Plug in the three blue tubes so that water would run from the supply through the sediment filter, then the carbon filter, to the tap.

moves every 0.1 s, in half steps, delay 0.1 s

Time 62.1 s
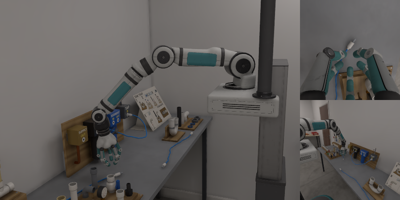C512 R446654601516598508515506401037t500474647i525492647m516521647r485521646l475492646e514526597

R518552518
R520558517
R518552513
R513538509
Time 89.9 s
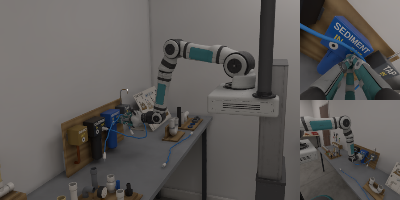C512 R452627694410516541543523587000t500495649i510496652m504506650r494508651l490498652e533520650

Rt500480499i515495496m511516497r490513496l482493498
Rt500480499i515496495m510515497r491513496l486495495
Ri515496497
Rt500495499i511497498
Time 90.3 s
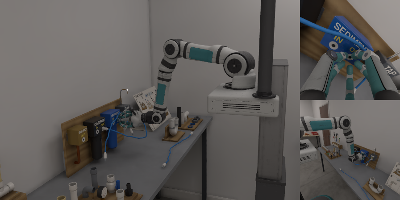C512 R452627694410516541543523587032t500475647i523492645m514519646r486519646l477493647e533520650

Ri508498499l498499500
R504498498
R513496496499500498500i502500501
R524492490497500495500i500500501
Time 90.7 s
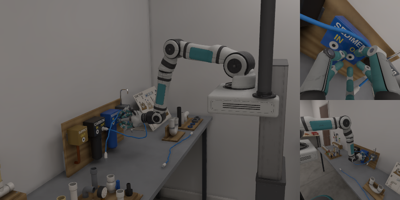C512 R453627693410517541544523587036t500474647i530490644m515521646r484521646l475492647e533519650

R537482484494502492500i498501502
R544472480492502488500i497501501
R541464479494502487500i497501501
R534460483495502489500i497501501
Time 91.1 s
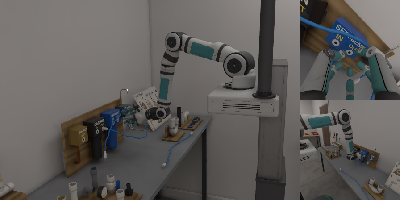C512 R461622689412526541547524585036t500474647i527491646m515521646r484521646l475492647e536507648

R522468487496500491500
R513478494i498501501
hold
R502496499
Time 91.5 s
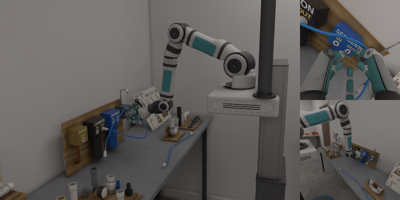C512 R464617687414530540548523585036t500474647i525492647m515521646r484521646l475492647e539500646

hold
hold
Ri500500499
R503498501
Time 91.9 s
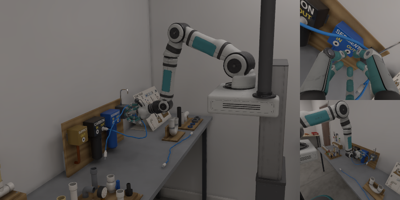C512 R464617687414530540548523585036t500474647i524492647m515521646r484521646l475492647e539500646

hold
Ri501500500
Ri502500500
hold
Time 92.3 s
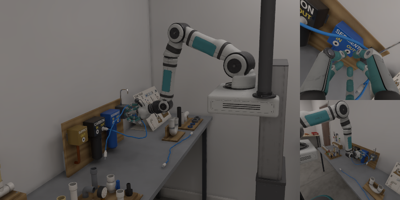C512 R464617687414530540548523585036t500474647i524492646m515521646r484521646l475492647e539500646

Ri502500501
hold
R504502498499500498500
R508510498
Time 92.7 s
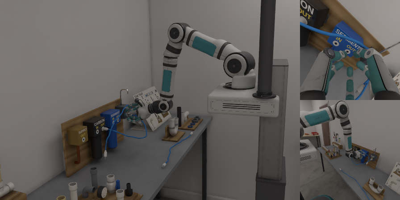C512 R464617687414531540548523585036t500474647i525492647m515521646r484521646l475492647e539500646

R513518496496500497500
R524526490495502494500
R533526486496502491500i499500500
R538518483493502490500
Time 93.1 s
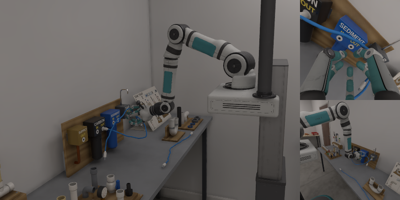C512 R468622686415535540549524584036t500474647i526492647m515521646r484521646l475492647e538501647

R543508483493502490500
R545500482494502492500
R545492482494502492500
R545486482496502491500
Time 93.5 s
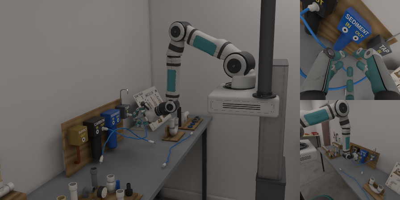C512 R478624681419543539553524582036t500474647i525492647m515521646r484521646l475492647e541496647

R543482483496502493500
R540478482496502496500
R537478484496502496500
R530480487498502496500
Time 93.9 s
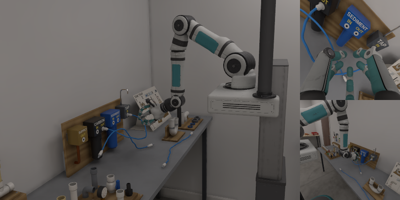C512 R487620677422548539555524580036t500474647i525492647m515521646r484521646l475492647e546488645

R521486492499502498500
hold
hold
hold
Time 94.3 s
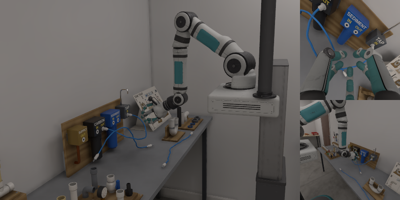C512 R489618676422549540556524579036t500474647i525492647m515521646r484521646l475492647e547486644

hold
hold
hold
hold
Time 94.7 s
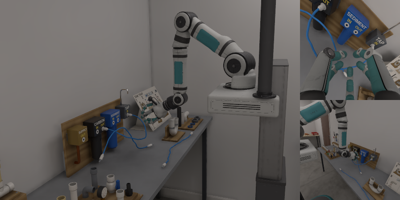C512 R489618676422549540556524579036t500474647i525492647m515521646r484521646l475492647e547486644

hold
hold
hold
hold
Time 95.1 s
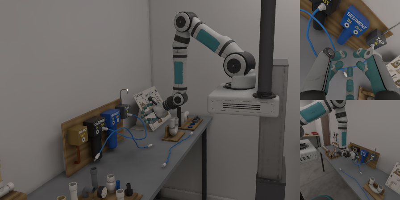C512 R489618676422549540556524579036t500474647i525492647m515521646r484521646l475492647e547486644

hold
hold
hold
hold
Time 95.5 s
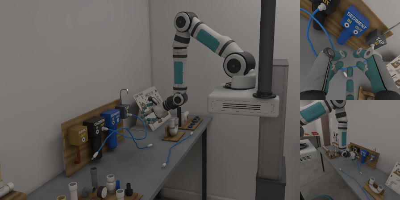C512 R489618676422549540556524579036t500474647i525492647m515521646r484521646l475492647e547486644

hold
hold
hold
hold
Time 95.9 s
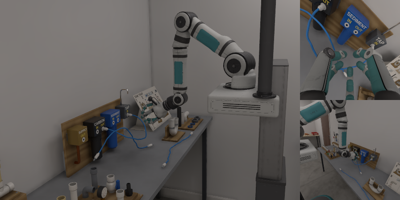C512 R489618676422549540556524579036t500474647i525492647m515521646r484521646l475492647e547486644

hold
hold
hold
hold
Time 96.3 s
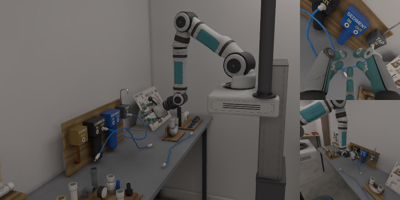C512 R489618676422549540556524579036t500474647i525492647m515521646r484521646l475492647e547486644

hold
hold
hold
hold
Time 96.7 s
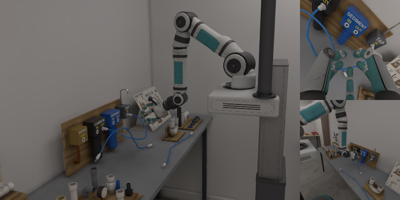C512 R489618676422549540556524579036t500474647i525492647m515521646r484521646l475492647e547486644

hold
hold
hold
R500496487503494496500
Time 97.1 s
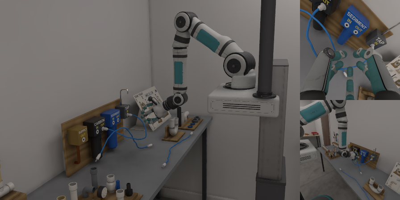C512 R489618676422549540556524579036t500474647i525492647m515521646r484521646l475492647e547486644

R496494470507488492500
R488494445513478487500
R480496425521466480500
R470500417529458477500
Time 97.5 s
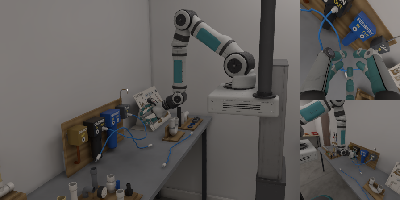C512 R486618665422554532543510590036t500474647i525492647m515521646r484521646l475492647e545483638

R464506415533452477500
R460512419534450479500
R454516427535450480500
R454520434538450481500
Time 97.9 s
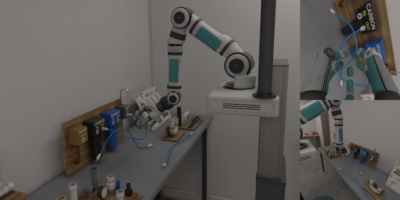C512 R477621647422561518507480598036t500474647i525492647m515521646r484521646l475492647e540482628

R452522439538450483500
R449526443538450486500
R446530446538450486500
R445532452540452487500
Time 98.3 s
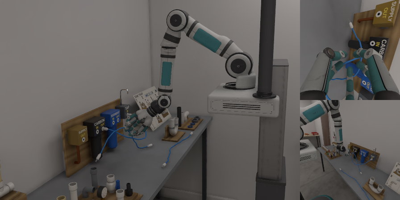C512 R465627633426566507467454582036t500474647i525492647m515521646r484521646l475492647e534487621

R442534455541452488500
R438536462540450491500
R435538468541452493500
R434540479539456494500
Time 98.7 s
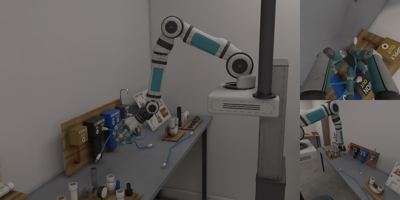C512 R450636624429570502438436546036t500474647i525492647m515521646r484521646l475492647e526495615

R437538487534460496500
R454528494526472498500
R473516500515484499500
R490504503506494499500
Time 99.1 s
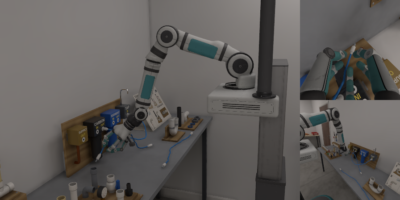C512 R439643622431572501429431517036t500474647i525492647m515521646r484521646l475492647e522504614

hold
R503498501500500500500
hold
R501498502
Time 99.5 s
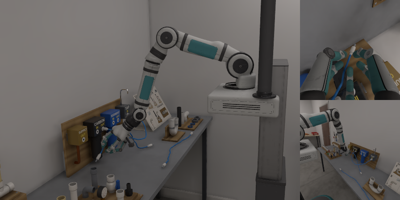C512 R439643622431572501429432516036t500474647i525492647m515521646r484521646l475492647e521504614

R496504500
R485512496502502499500
R472522494
R465528493504502498500
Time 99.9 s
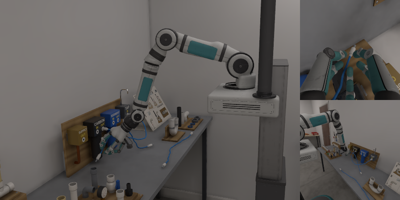C512 R435647622431573502429432516036t500474647i525492647m515521646r484521646l475492647e520508612

R471526496
R479520499
R486514503501502502500
R490512503
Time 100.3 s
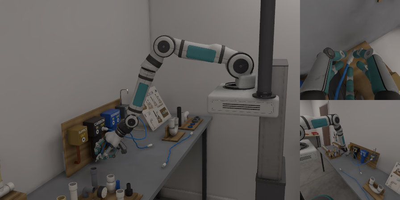C512 R429652621432573504428432516036t500474647i525492647m515521646r484521646l475492647e517515611

R496506500
hold
hold
hold
hold
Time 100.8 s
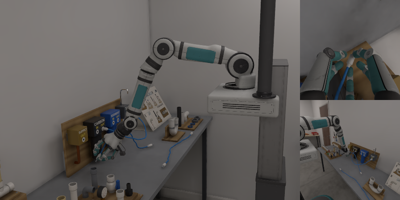C512 R428653621432573505429432516036t500475647i524492647m515521646r485521646l475492647e517517611

Rt500502500i498501500m499499500r501499500l501501500
Rt500505500i495502500m498497500r503496500l505502500
Rt500505500i495502500
Rt500505500i494502500m498496500r503496500l505502500
Rt500505500i494502500m497496500r503496500l505502500
Rt500505500i494502499r503496500l505502500
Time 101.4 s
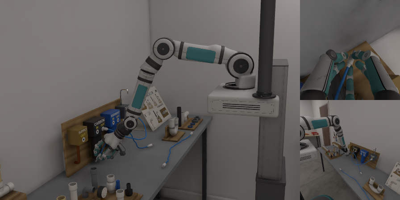C512 R428653621432573505429432516025t500481647i518495647m512517646r488517647l481494647e517517611

Rt500505500i494502499m497496500r503496500l505502500
Rt500505500i494502500m497496500r503496500l506502500
Rt500505500i499500500m497496500r500499500l501500500
Rt500506500m497496500l500500499
